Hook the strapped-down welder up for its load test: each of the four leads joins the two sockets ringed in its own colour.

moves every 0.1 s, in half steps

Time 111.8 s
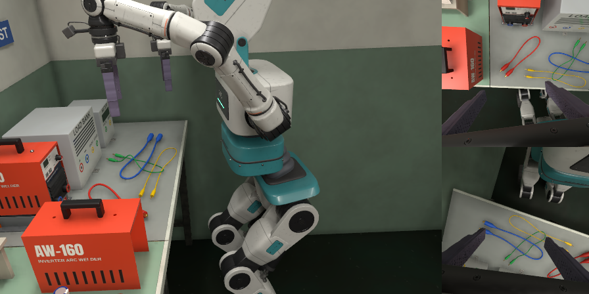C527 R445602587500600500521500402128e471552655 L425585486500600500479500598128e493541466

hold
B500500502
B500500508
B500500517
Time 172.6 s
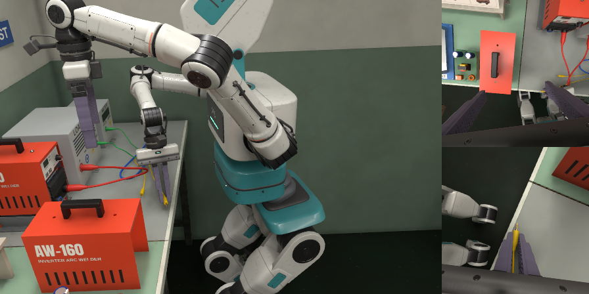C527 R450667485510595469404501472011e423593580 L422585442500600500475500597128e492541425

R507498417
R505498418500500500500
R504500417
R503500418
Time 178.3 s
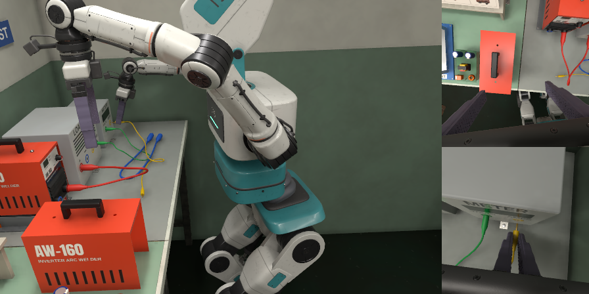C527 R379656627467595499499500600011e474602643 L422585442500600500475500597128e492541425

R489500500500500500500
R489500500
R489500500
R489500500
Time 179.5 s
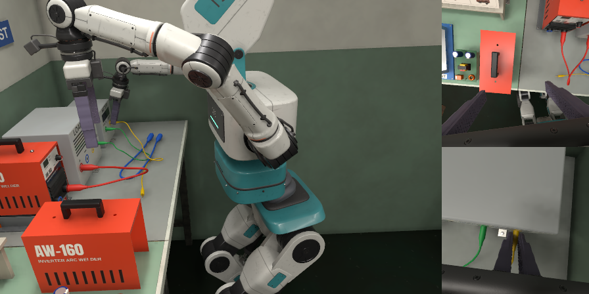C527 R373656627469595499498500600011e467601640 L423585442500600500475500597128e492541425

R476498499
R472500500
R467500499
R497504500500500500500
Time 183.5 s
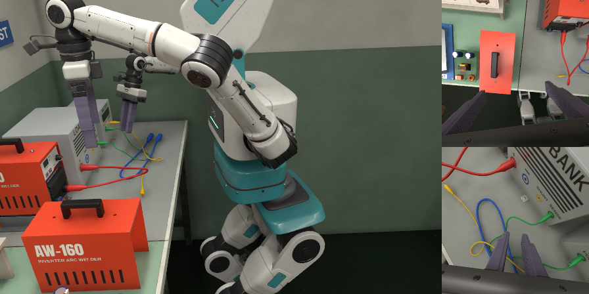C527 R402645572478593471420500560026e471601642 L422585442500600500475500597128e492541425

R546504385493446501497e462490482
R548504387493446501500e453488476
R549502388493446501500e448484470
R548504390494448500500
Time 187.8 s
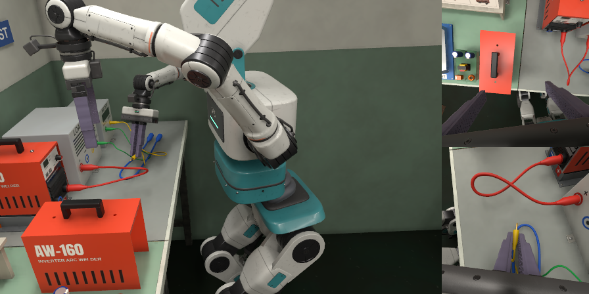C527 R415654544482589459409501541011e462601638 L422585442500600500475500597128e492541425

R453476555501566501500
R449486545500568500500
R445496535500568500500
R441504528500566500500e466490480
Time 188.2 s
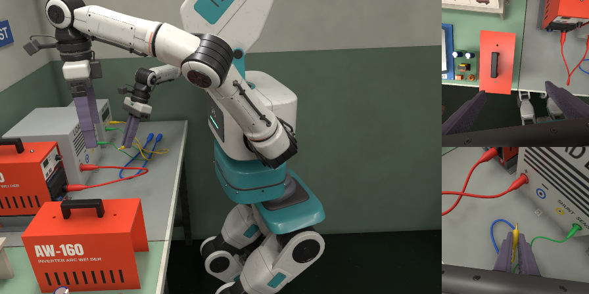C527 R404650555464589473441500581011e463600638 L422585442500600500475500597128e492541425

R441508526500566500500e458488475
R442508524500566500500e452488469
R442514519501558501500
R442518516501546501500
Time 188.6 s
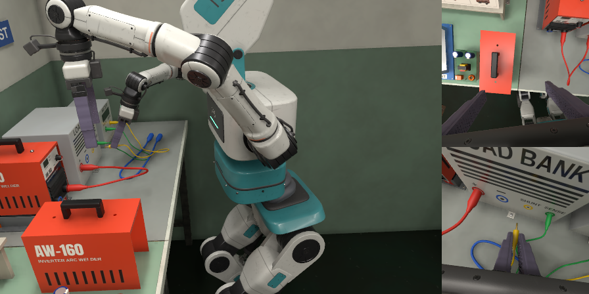C527 R390653559456590493485500599011e453598632 L422585442500600500475500597128e492541425

R451520510500528500500
R463520503500512500500
R480512500
hold
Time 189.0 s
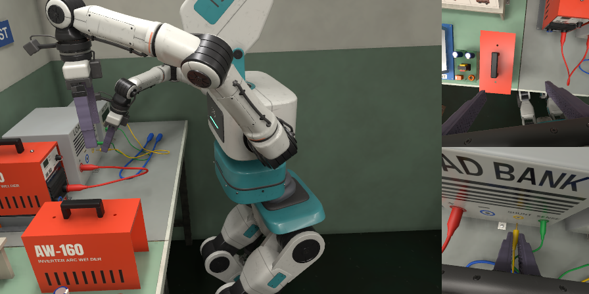C527 R382657561456590500498500600011e447599627 L422585442500600500475500597128e492541425

hold
R500498500
R496498501
R490496501499502501500
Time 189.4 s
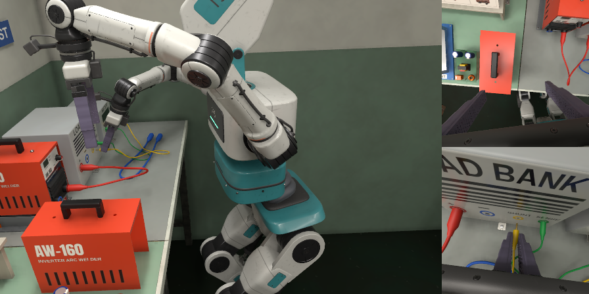C527 R382656561455590499498500600011e447599627 L422585442500600500475500597128e492541425

R489498500
R489500500500500500500
R489500500
R489500500
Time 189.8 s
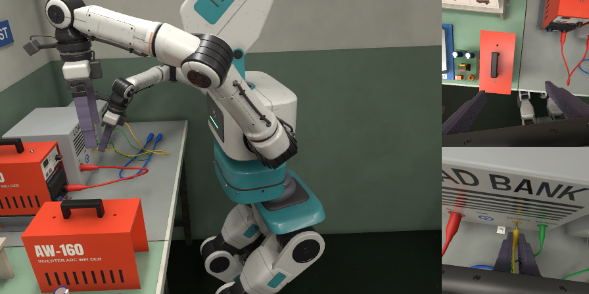C527 R379656561455589499499500600011e447599627 L422585442500600500475500597128e492541425

R489500500
R489500500
R489498500
R486498500
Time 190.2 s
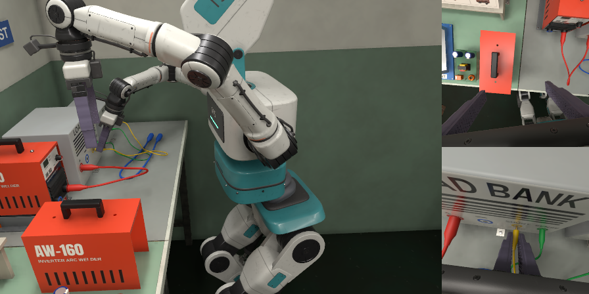C527 R377656561456590499499500600011e446599626 L422585442500600500475500597128e492541425

R484498499
R486498500
R483498500
R480500500
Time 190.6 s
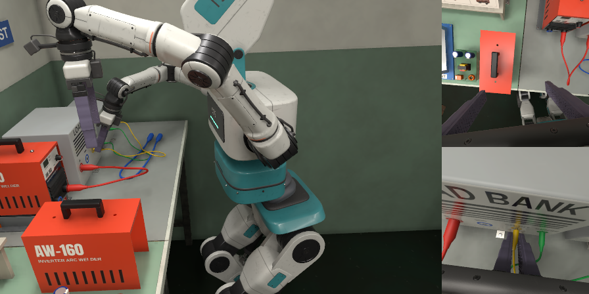C527 R375656561457590499499500600011e445599625 L423585442500600500475500597128e492541425

R477500500
R477498500
R472498500
R469498500
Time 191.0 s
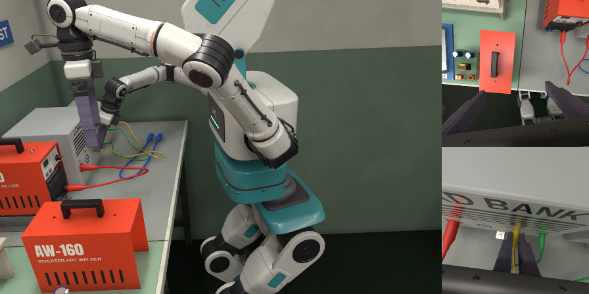C527 R375656561458591499498500600011e444599624 L423585442500600500475500597128e492541425

R463498500
R497504500500500500500
hold
hold
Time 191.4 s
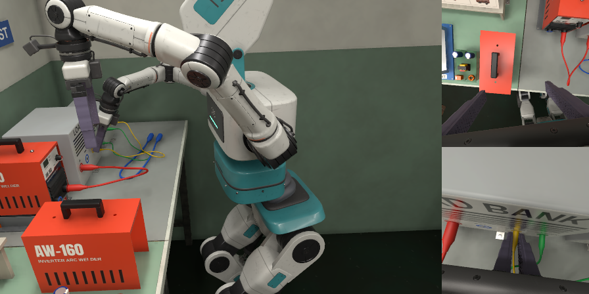C527 R374656561459591500499500600011e443599623 L422586442500600500475500597128e492541425

hold
hold
hold
R504502499
R507502499
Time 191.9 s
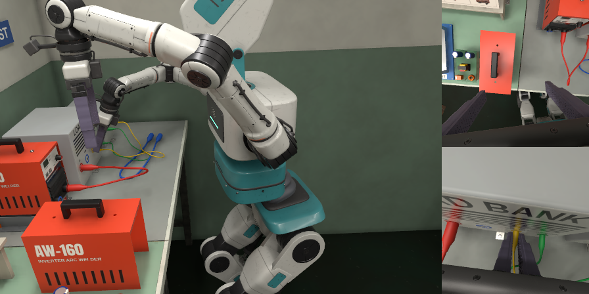C527 R374656561458591500499500600011e444599624 L422585442500600500475500597128e492541425

hold
hold
R500498500500500500500
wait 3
R500500500500500500514
hold
hold
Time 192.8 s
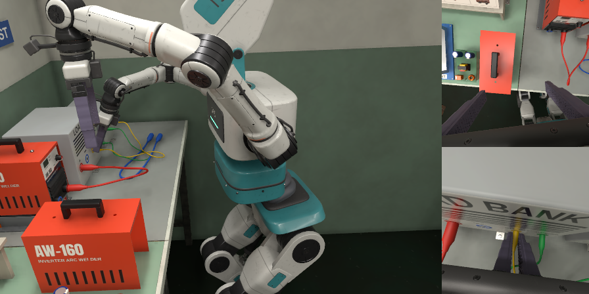C527 R374656561458591500499500600011e444599624 L422585442500600500475500597128e492541425

hold
hold
hold
R506494500 L504500504
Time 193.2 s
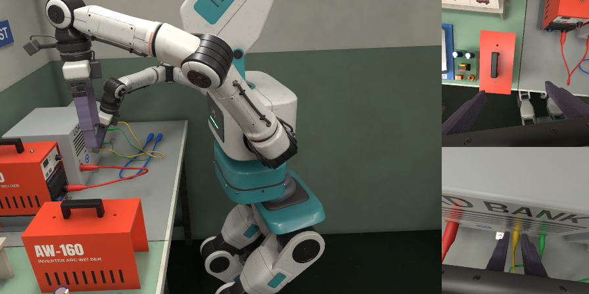C527 R374656561458591500499500600025e444599624 L422585442500600500475500597128e492541425

R518480501 L516500513e510500487
R531462503500502500500 L531500523e518498479
R545440508500510500500 L548500534e532490482
R554440520500524500500 L564500547e544484487
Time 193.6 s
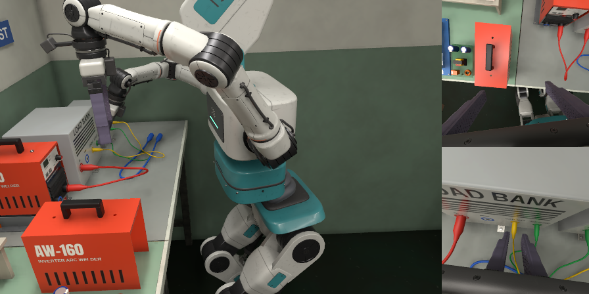C527 R382646562458591502504500600025e446596626 L431586449500600500475500597128e496540422

R555464538501546501500 L575498555e542490480
R555490552501562501503 L581498561
R555502558501568501500 L582500559
R555504558501570501500 L579500559
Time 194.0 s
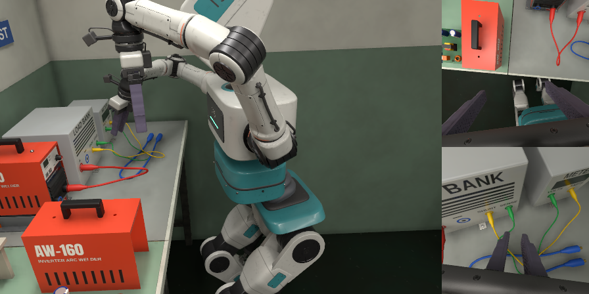C527 R395643574462590521549500587027e449595628 L448585462500600499475500597128e506537419

R557504556504570501500 L571500554e521496493
R558506555504570501500 L559500545
R557506554504568501500e506486503 L542500531
R560504554503568500500e511474506 L528500520e501502496
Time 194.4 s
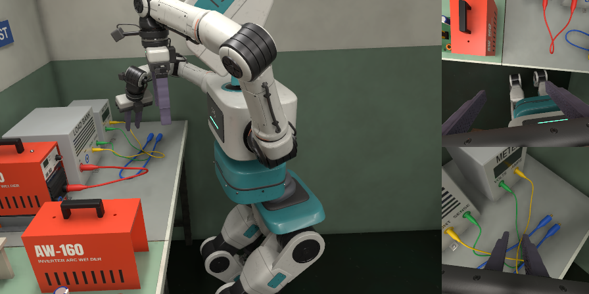C527 R407644586476589540586500551028e449594629 L460585471500600499475500597128e511536419

R560502554503568500500e517466506 L511500508
R558504549506568500503e518462507
R555502547506564500500e520464506
R548502539503554500500e523474508
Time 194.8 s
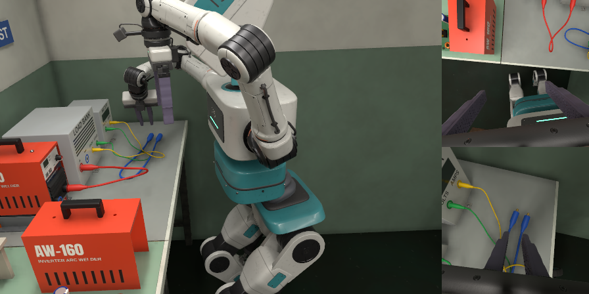C527 R420645597498587549600500504028e454586631 L461585471500600500475500597128e510536418

R535502527501540499500e518486510
R523502517501524499500e511492506
R510500507501510499500
hold
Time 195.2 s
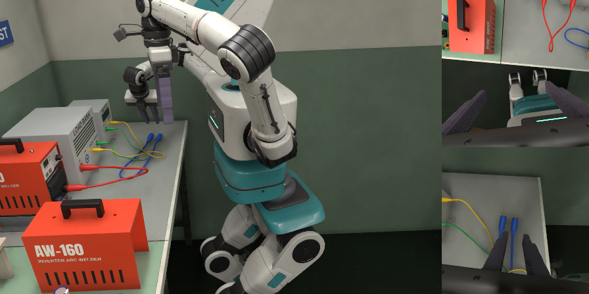C527 R424645600507587549599499488031e457584632 L461585471500600500475500597128e510536418

R500500500500500500500
hold
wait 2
R499512507
R499526518499500501500
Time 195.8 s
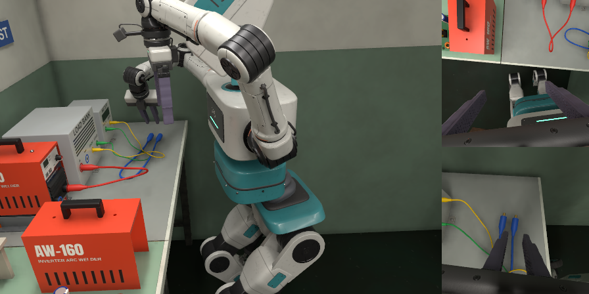C527 R424646601507587549599499488031e457585632 L461585471500600500475500597128e510536418

R503544531494502503500
R504560538493502501500
R504570541496500501500
R503570540
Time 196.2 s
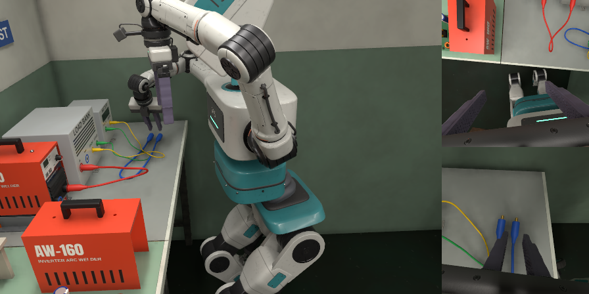C527 R424659609506589546599500487031e464594638 L461585471500600500475500597128e510536418

R503560531
R503546523
R503534517
R503526514
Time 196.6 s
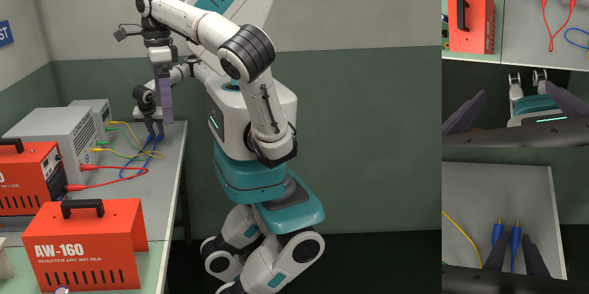C527 R425670614506589546599500488031e468599641 L461585471500600500475500597128e510536418

R503514508
R500504503
hold
R499500499500500500469
hold
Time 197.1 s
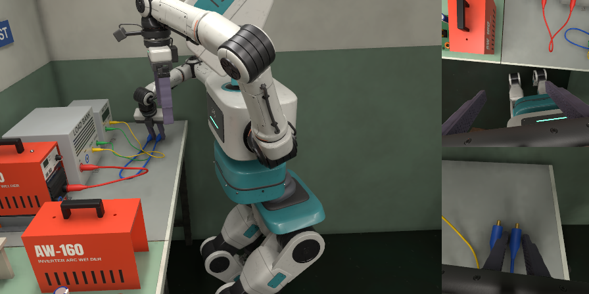C527 R425672616506589546599500487031e469600641 L461585471500600500475500597128e510536418

hold
hold
hold
hold
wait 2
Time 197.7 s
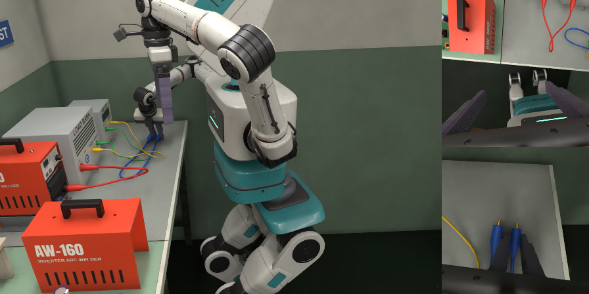C527 R425672616506589546599500487020e469600641 L461585471500600500475500597128e510536418

R508488489497496500500 L494500486
R516476476494492500500 L487500470
R520468458494486500500 L479500451
R523464441492484500500 L470500434
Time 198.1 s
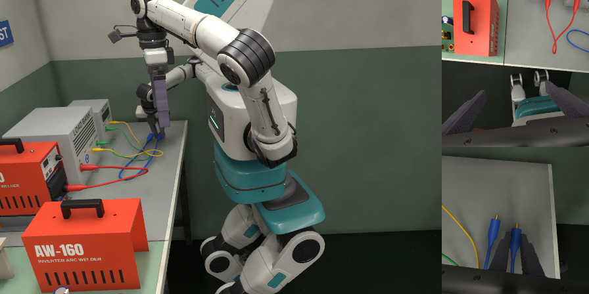C527 R428667610502590543600500494020e470600642 L458585465500600500475500597128e510539415

R521472425492482500500 L462500419e499522467
R518482414493480499500 L459500411e499522470
R515488408493480499500e439466465 L457500407e494524469
R514490404492480497500e435466458 L457502407e491522475
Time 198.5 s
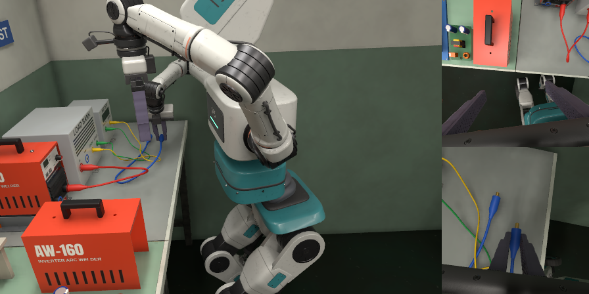C527 R432662592496592538600500509020e461593636 L449585446501600501475500597128e508544407

R515492405493478499500e433460448 L459502417499500501500
R515490405494478500500e432456438 L466500427
R515490402496476499500e429458427 L474500446
R514490401497472497500e431456411 L484500465
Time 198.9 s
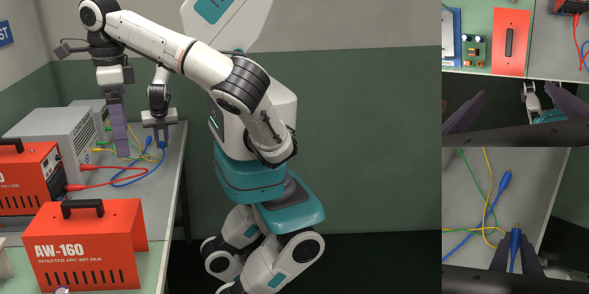C527 R436660571490593534596500526020e445584621 L442586430500600501475499597128e506547404

R515490400500470500500 L491500483
R517488398501468501500
R518488400501466501500
R517490401501466501500
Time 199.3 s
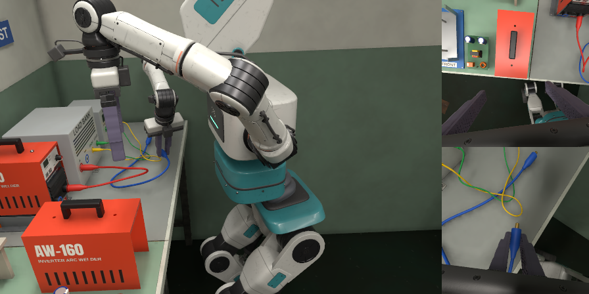C527 R440657549481593533587500549020e432575596 L441586428500600500475500597128e506548404

R515490400501466501500e479474383
R515488397501466501500
R510488397501462501500
R503490395500458503500
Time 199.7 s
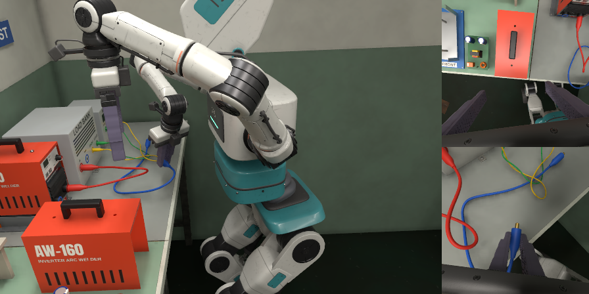C527 R444655526472591529571499571020e429571570 L441586428500600500475500597128e506548404

R494490395500452503500
R487490394499448501500
R479492394499446501500
R467494397499444501500
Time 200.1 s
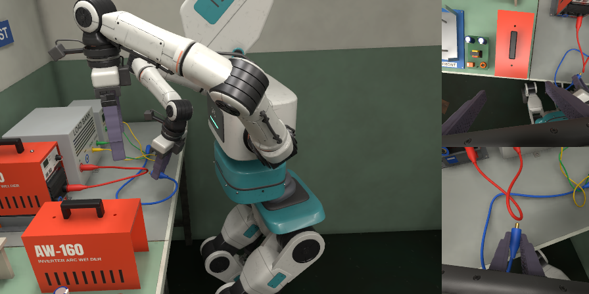C527 R441653502462591517539499592020e430572553 L441586428500600500475500597128e506548404

R455494401497444500500
R443494412497448500500
R425494431497460500500
R409496449497472500500
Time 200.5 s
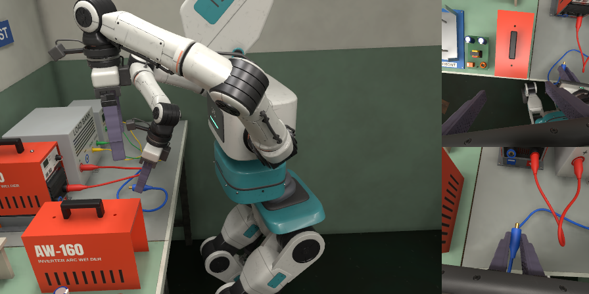C527 R429652483459591502503499600020e430575550 L441586428500600500475500597128e506548404

R400500468497484500500
R394504482499492501500
R388506493499498501500
R388508499499504501500e494516503
